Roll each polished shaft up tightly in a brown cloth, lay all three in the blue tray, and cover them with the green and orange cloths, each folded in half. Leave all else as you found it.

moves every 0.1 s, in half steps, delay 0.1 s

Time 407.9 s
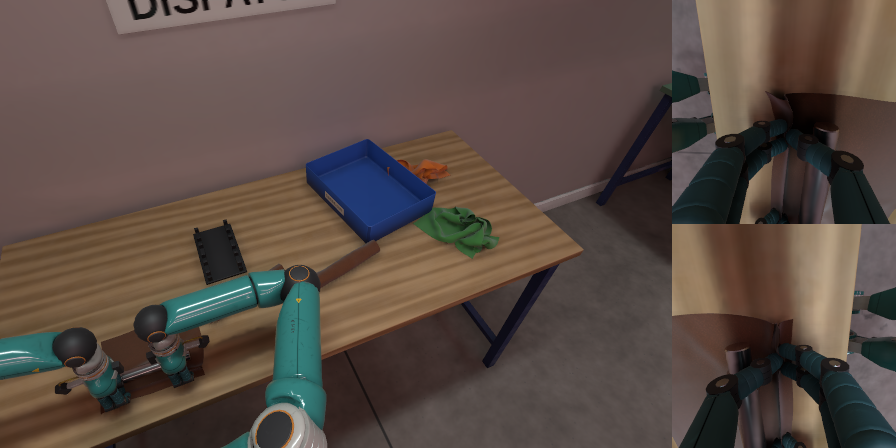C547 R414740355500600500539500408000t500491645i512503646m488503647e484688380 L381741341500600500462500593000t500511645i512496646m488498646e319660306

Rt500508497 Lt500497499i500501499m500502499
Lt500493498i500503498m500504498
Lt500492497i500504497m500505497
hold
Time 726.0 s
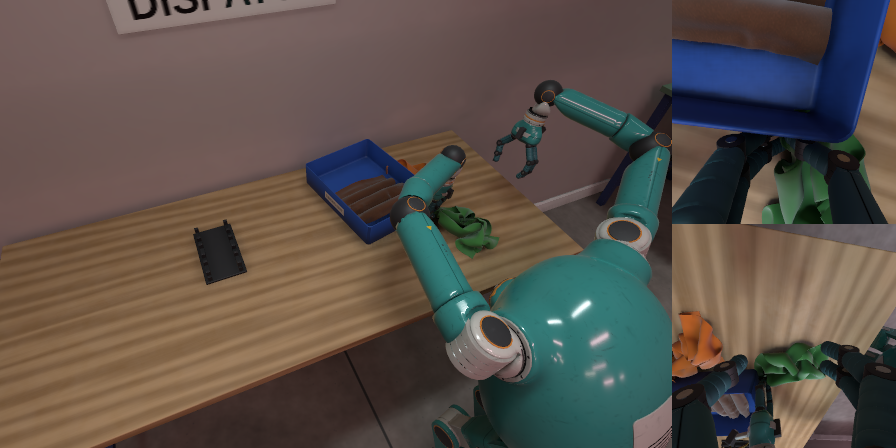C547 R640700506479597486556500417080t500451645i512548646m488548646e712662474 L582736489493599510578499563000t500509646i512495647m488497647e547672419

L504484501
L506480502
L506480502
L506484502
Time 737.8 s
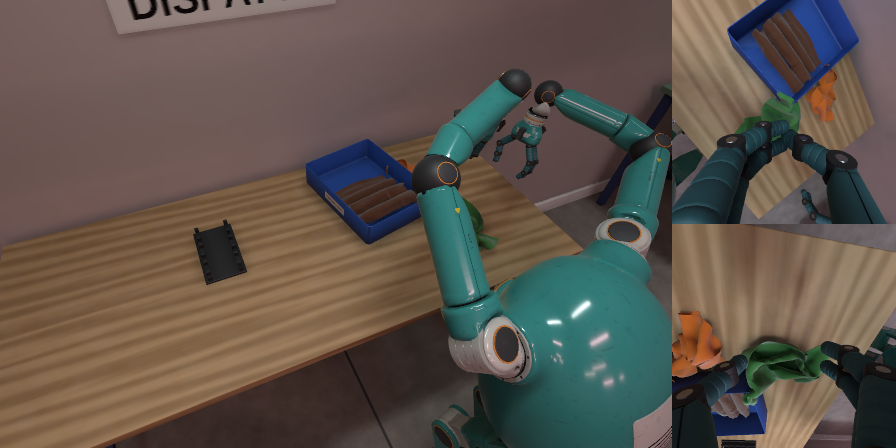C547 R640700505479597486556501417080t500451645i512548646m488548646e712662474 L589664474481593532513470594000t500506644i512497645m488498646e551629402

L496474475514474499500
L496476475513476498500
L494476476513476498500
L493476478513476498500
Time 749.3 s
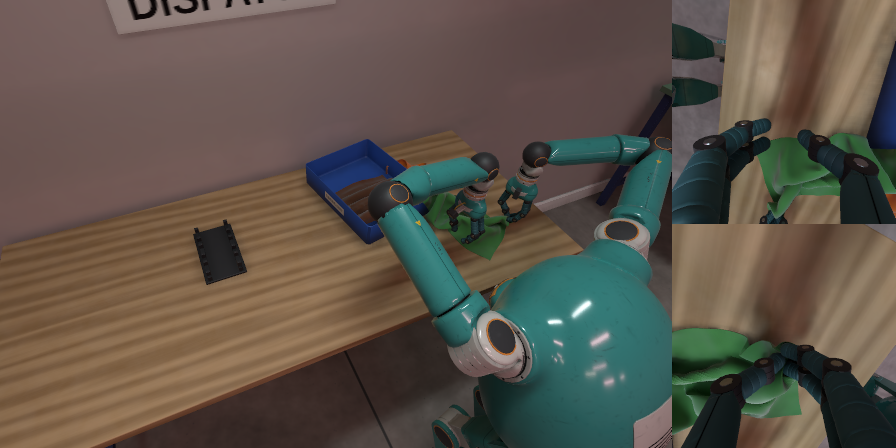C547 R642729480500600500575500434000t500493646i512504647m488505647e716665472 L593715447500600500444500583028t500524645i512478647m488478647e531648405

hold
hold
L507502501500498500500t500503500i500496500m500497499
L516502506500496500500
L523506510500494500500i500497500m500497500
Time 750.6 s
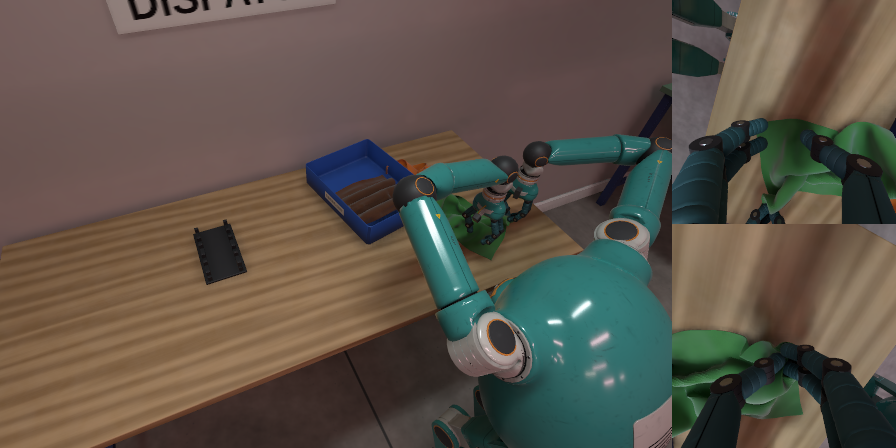C547 R642728480500600500575500434000t500493646i512504647m488505647e716665472 L611724452500600500429500570035t500526645i512475647m488474647e547652414

L529530510500486500500
L526532510500488500500
L522534509500492500500
L519534506500494500500
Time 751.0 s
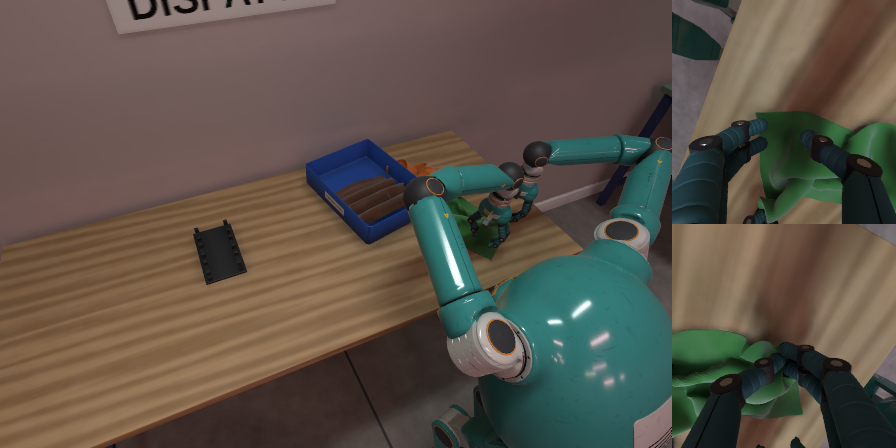C547 R642728480500600500575500434000t500493646i512504647m488505647e716665472 L616730454500600500423500564035t500526645i512475647m488474647e552654417

L514530505501494498500
L509522502501496498500
L506518502500496500500
hold
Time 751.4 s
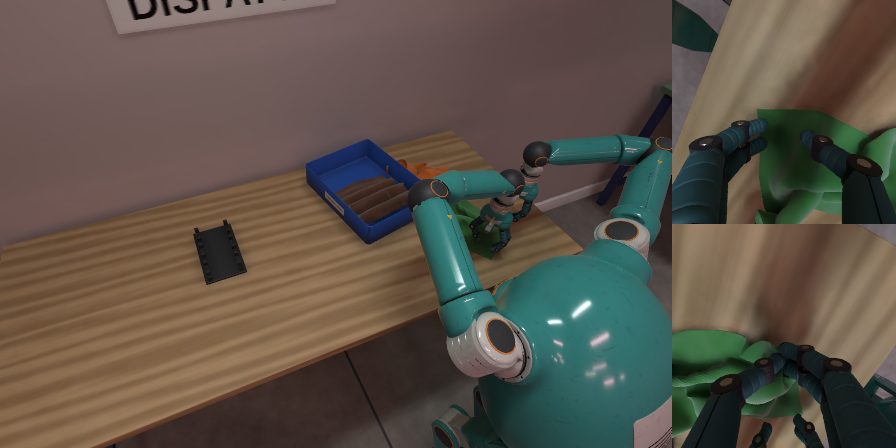C547 R642728480500600500575500434000t500493646i512504647m488505647e716665472 L619736455500600500421500561035t500526645i512475647m488474647e556658419

hold
L500500500
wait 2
L500504500
L500508500
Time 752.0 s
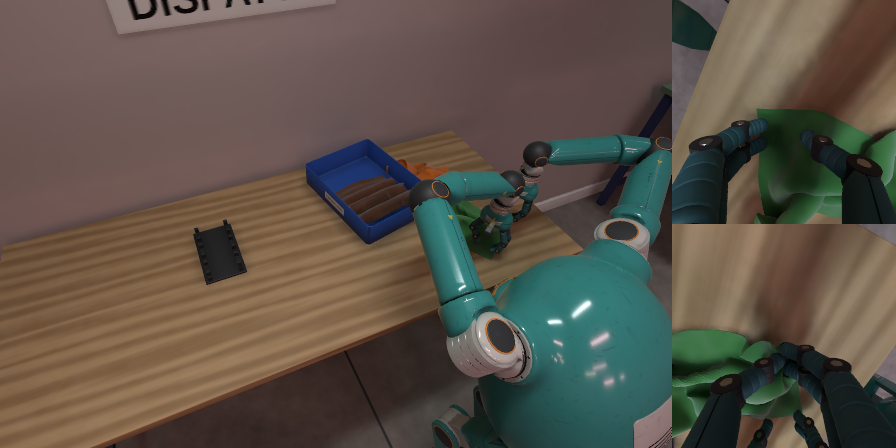C547 R642728480500600500575500434000t500493646i512504647m488505647e716665472 L619736455500600500421500561035t500526645i512475647m488474647e556658419

L500512500500498500500
L501514498500496500500
L501518498500496500500
L501518498500496500500
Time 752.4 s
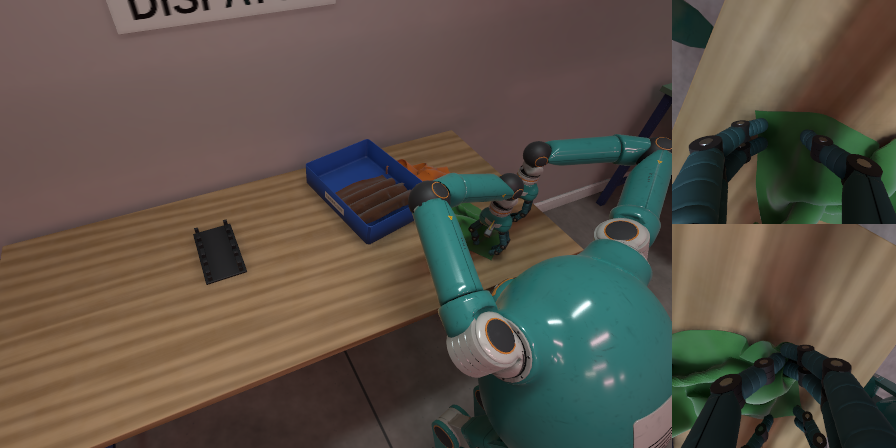C547 R642728480500600500575500434000t500493646i512504647m488505647e716665472 L619739455500600500419500559035t500526645i512475647m488474647e556660419

L500514500
L500508500500498500500
L500504500
hold
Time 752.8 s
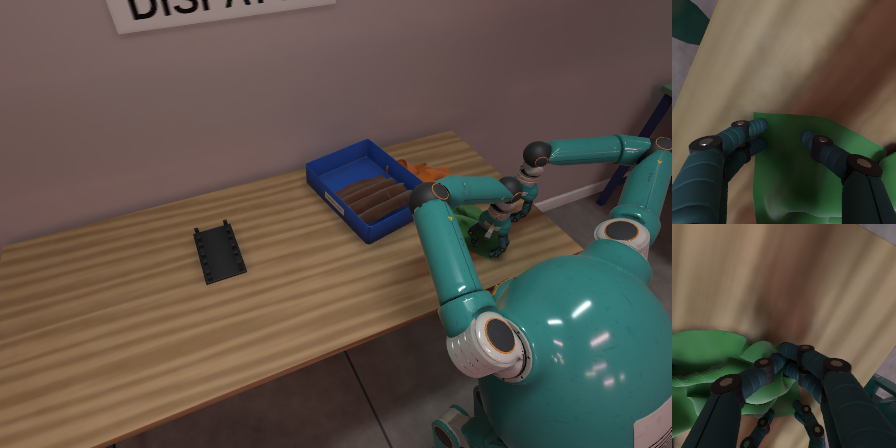C547 R642728480500600500575500434000t500493646i512504647m488505647e716665472 L619741455500600500418500558035t500526645i512475646m488475647e556661420

hold
L499504502t500495500i500505500m500505500
L496504502
L495504503
L495504503t500495500i500504500m500505500
L495504503i500504500m500505500
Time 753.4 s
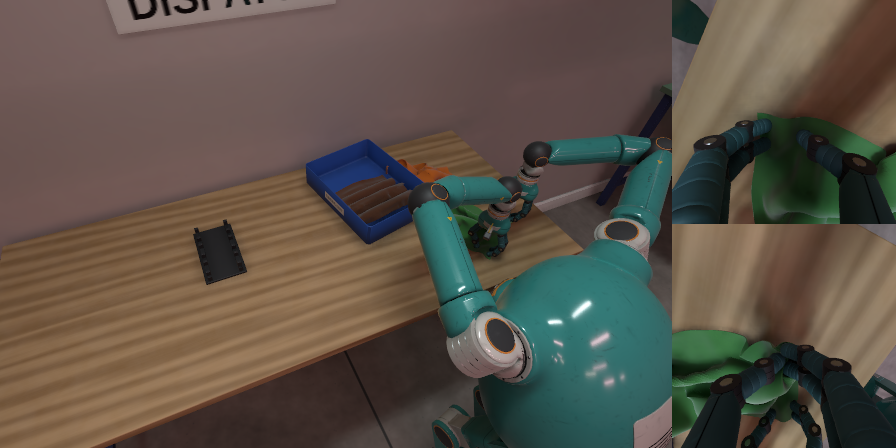C547 R642728480500600500575500434000t500493646i512504647m488505647e716665472 L619742455501600500418501558025t500521645i512480646m488479646e556661420

L495504503t500495500i500504500
L495502503t500495500i500504500m500504500
L495502503i500504500m500504500
Lt500495500i500504500m500504500
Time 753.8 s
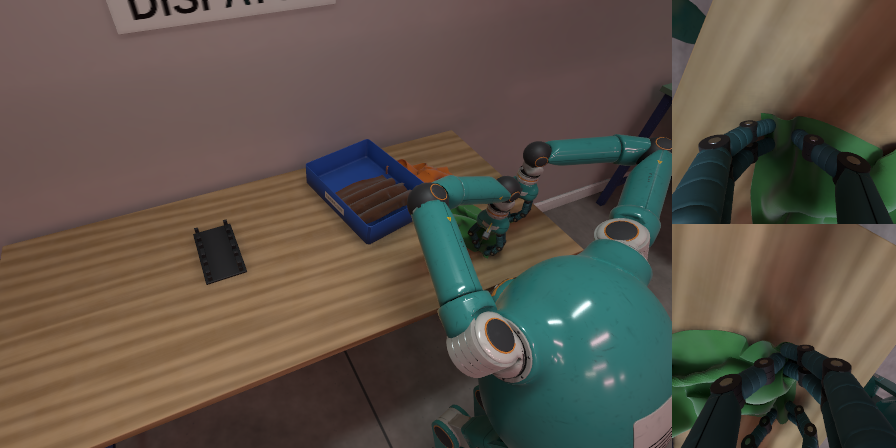C547 R642729480500600500575500434000t500493646i512504647m488505647e716665472 L618742456500600500418500558015t500516645i512483646m488483646e556661420

L496504502t500495500i500504500m500504500
L495504503t500495500i500504500m500504500
L495504503t500495500i500504500m500504500
L495504503t500499500i500505500m500505500
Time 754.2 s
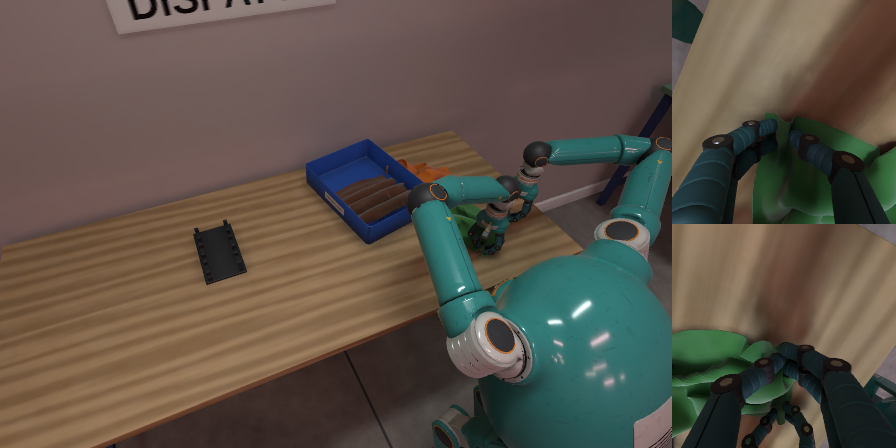C547 R642728480500600500575500434000t500493646i512504647m488505647e716665472 L617741456500600500418500558010t500513646i512485647m488486647e555661419

L495504503i500501500
L495504503m500506499
L495506503m500506499
L495506503m500506499
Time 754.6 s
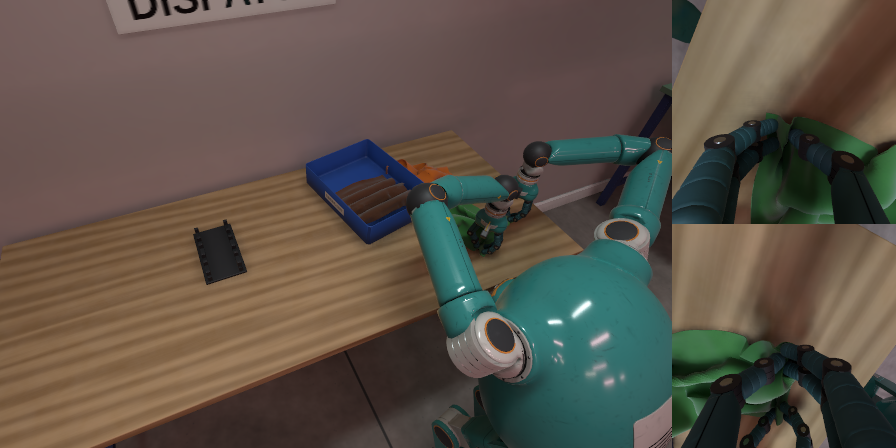C547 R642728480500600500575500434000t500493646i512504647m488505647e716665472 L617741457500600500418500558009t500513646i512485647m488488647e555661419

L495504503t500496498i500503499m500503499
Lt500492497i500506498m500505498
Lt500489496i500508497m500507497
Lt500490496m500508497
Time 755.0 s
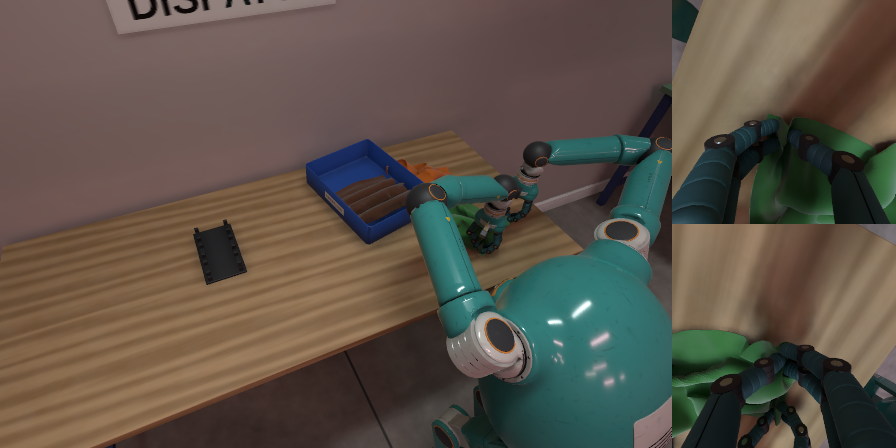C547 R642729480500600500575500434000t500493646i512504647m488505647e716665472 L616741457500600500418500558004t500511645i512490646m488488647e555661419

L497504500
Lt500495498i500503499
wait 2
R499498502 L497496500m500505498
R497496503500502500500 L497490500500502500500
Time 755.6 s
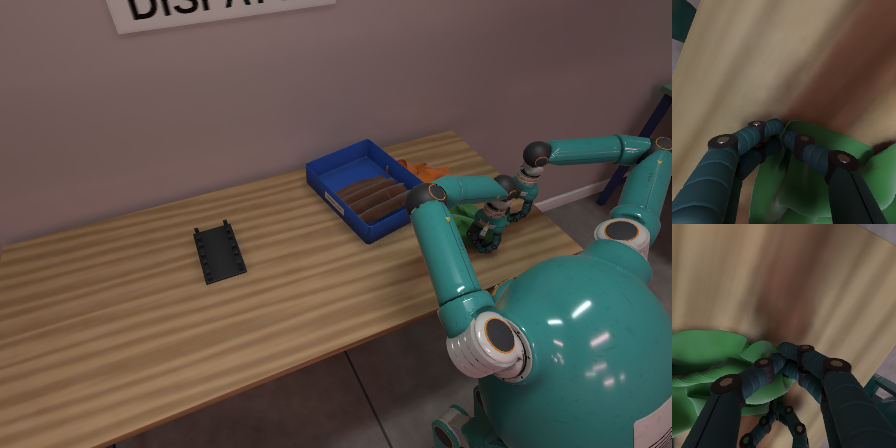C547 R642728480500600500575500434000t500493646i512504647m488505647e716665472 L616741457500600500418500558000t500507644i512492645m488492646e554661419

R495492503500504500500 L498484499500504500500
R492490503500504500500 L498478499500504500500
R490488505500504500500 L496472499500504500500
R490486505500504500500 L494470500500504500500
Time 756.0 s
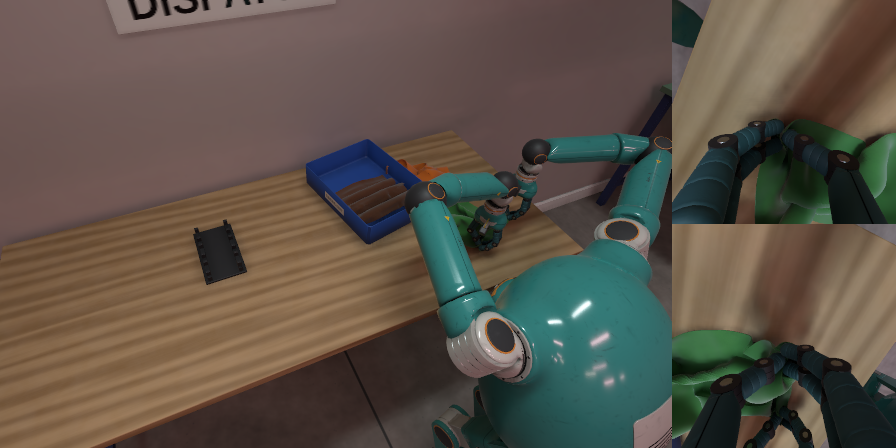C547 R640726481500600500573500432000t500493646i512504647m488505647e714665473 L615737457500600500420500560000t500507644i512492645m488492646e554659418

R490484505500506500500 L493468499500506500500
R490482505500508500500 L491466498500508500500
R490480505500508500500 L490464499500510500500
R490480505500508500500 L489464501500512500500
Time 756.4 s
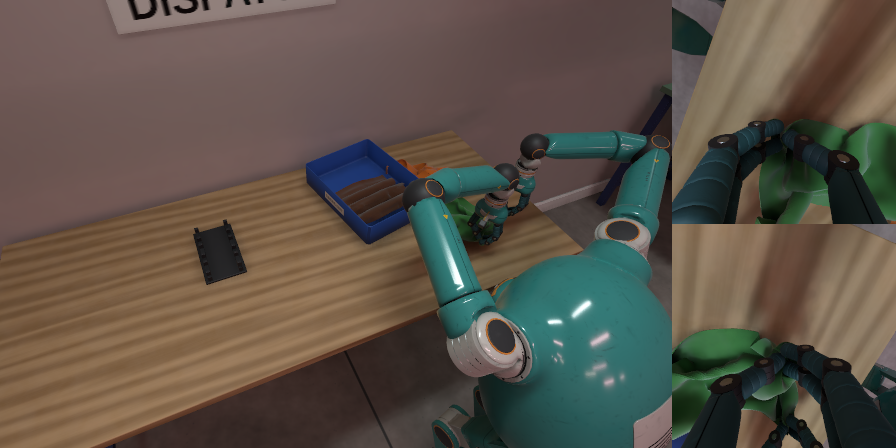C547 R638722482500600500569500428000t500493646i512504647m488505647e713664474 L614729457500600500424500565000t500507644i512492645m488492646e552655417

R490480505500508500500 L485464502500514500500
R490480505500508500500 L482464503500514500500
R490478505500508500500 L480464504500514500500
R492478503500508500500 L479466506500514500500
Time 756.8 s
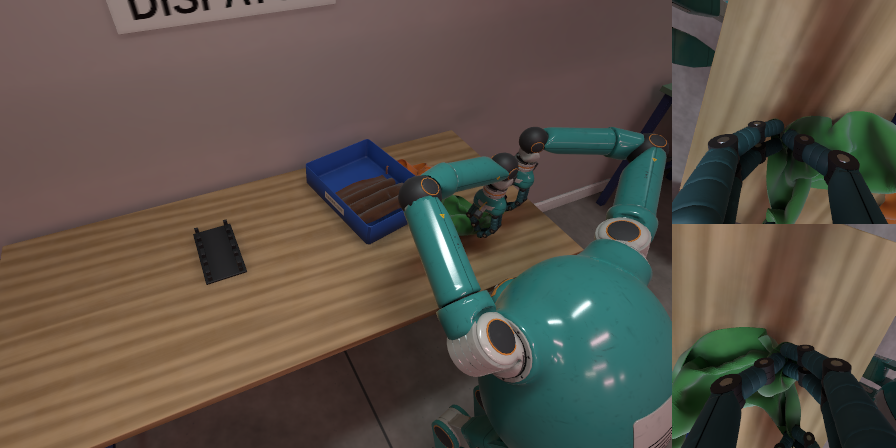C547 R636718483499600500565500424000t500493646i512504647m488505647e710664475 L610722457500600500431500572000t500506644i512492645m488492646e548652415

R493480502500508500500e490490502 L478468507500514500500
R493480502500508500500 L478470507500512500500
R493480502500508500500 L478472507499512502500
R493482502500508500500 L476476509500510500500
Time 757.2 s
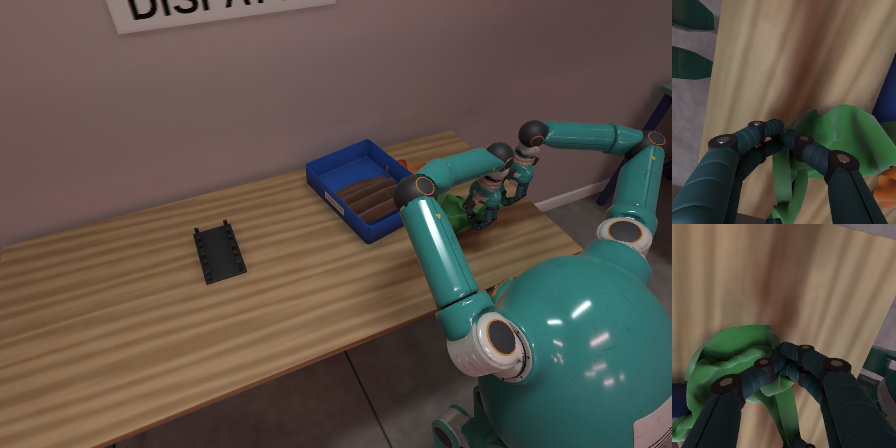C547 R634713483499600500560500420000t500493646i512504647m488505647e709662476 L605715459500600500438500579000t500506644i512492645m488492646e546650413

R494486500501506498500 L481480507500510500500
R496488502501504498500 L482484505500508500500
R497490500500504500500 L485486505500506500500
R497492500 L489490504500504500500
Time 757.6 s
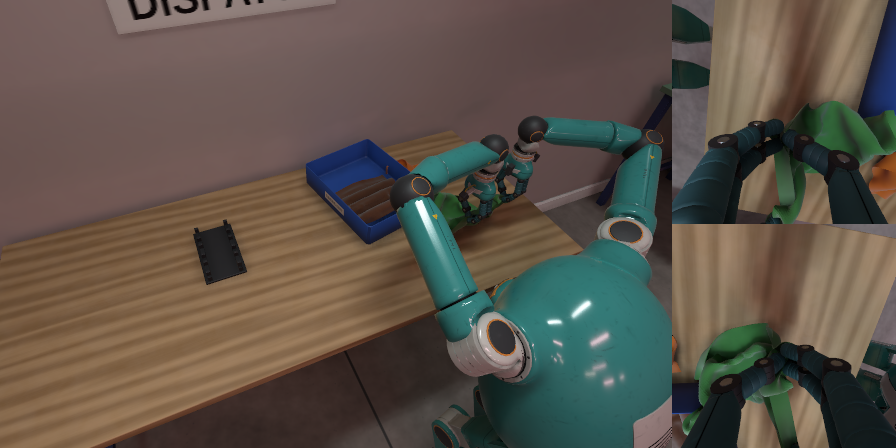C547 R634710483500600500557500418000t500493646i512504647m488505647e707662476 L601711460500600500443500582000t500506644i512492645m488492646e543649412

hold
R500498500
L500500500
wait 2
R500496503 L499496502
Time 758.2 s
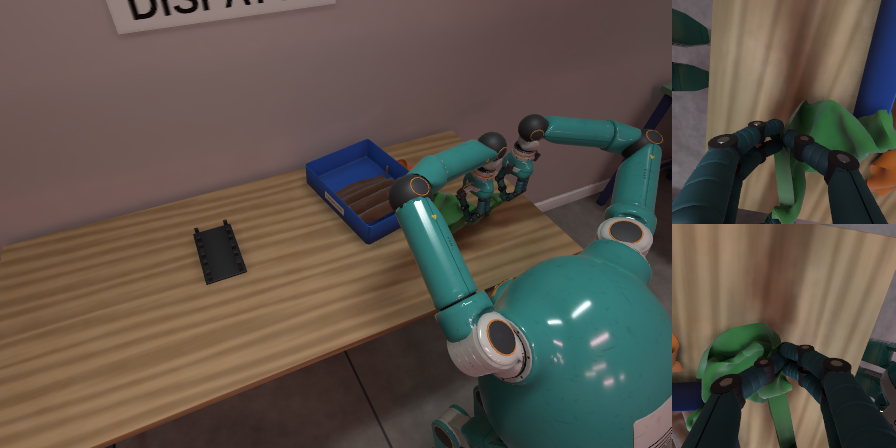C547 R633710483500600500556500417000t500493646i512504647m488505647e707662476 L600710460500600500444500583000t500506644i512492645m488492646e543649411

R499490504 L496490502
R498484506502500501500 L493484502502500501500
R498480506503500503500 L490480499503500503500
R498478509 L489476501503500503500
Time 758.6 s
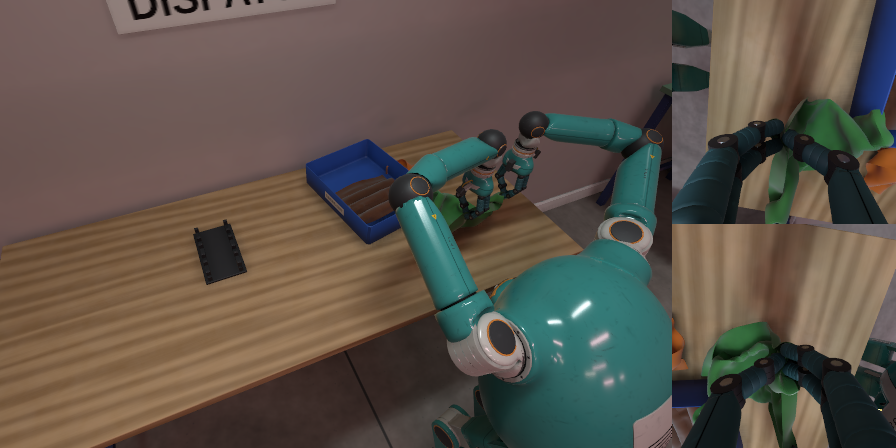C547 R633707484499600501557502418000t500493646i512504647m488505647e707661476 L599707461499600501444498583000t500506644i512492645m488492646e543647411

R498474509504502501500 L487474502503500503500
R496470510506500502500 L485470502504500501500
R495468512505500504500 L485468502506500502500
R495468512503500503500t500509496 L485466502505500504500
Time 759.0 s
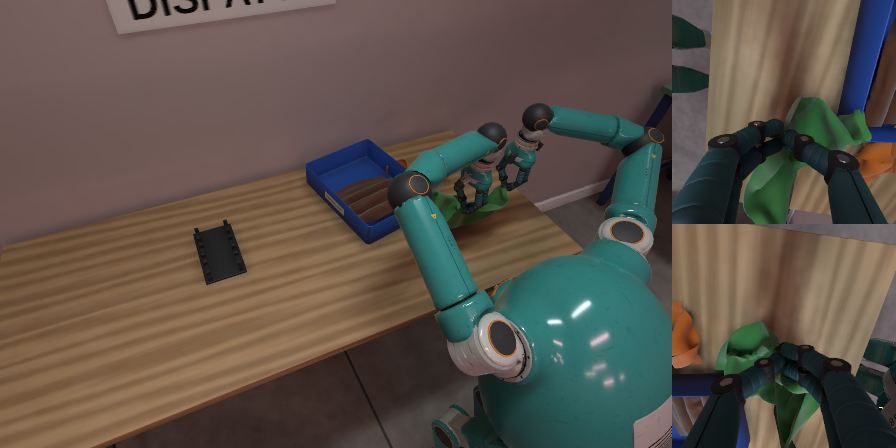C547 R632701486497600504556505418000t500493646i512504647m488505647e706660476 L596702461498600504444495583000t500506644i512492645m488492646e542645409

R495466512504500501500 L483466504505500504500e499476486
R495466512506500502500 L482466503503500503500
R495466512505500504500 L482466503505500504500
R496466510505500504500 L482466503505500504500
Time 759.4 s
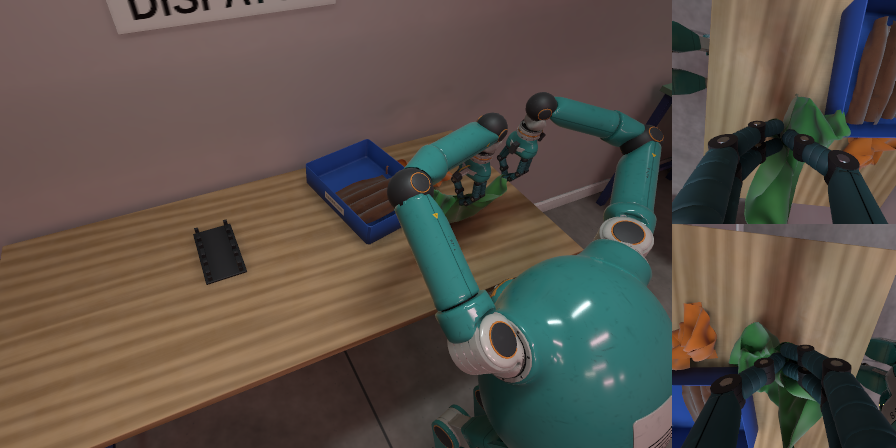C547 R631693489495600508556509418000t500493646i512504647m488505647e705658476 L592693462495600508444491582000t500506644i512492645m488492646e541640405

R496468510 L485468502505500504500
R495470512504500501500e493486499 L486470504
R496472510506500502500 L485472502503500503500
R498476509 L487476502504500501500
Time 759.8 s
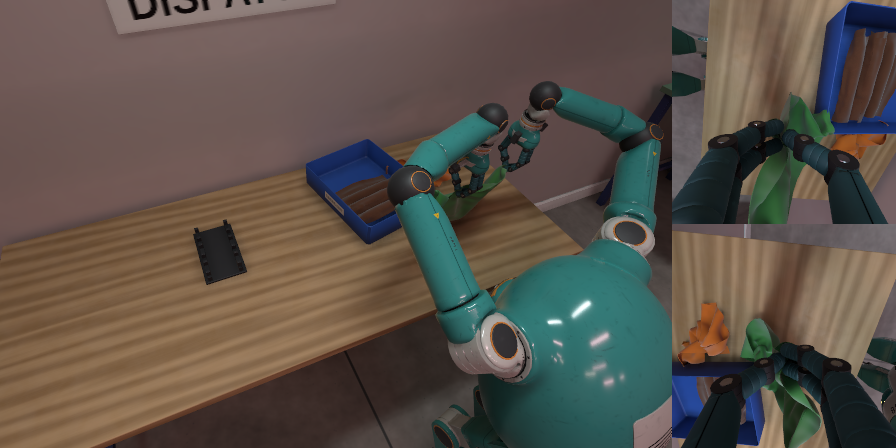C547 R630687491493599510556512418000t500493646i512504647m488505647e704656477 L589688463493599510444488582000t500506644i512492645m488492646e541637404

R499480507503500503500 L490478502504500501500
R498484506 L493482502
R499488504 L494488500502500501500
R497494503
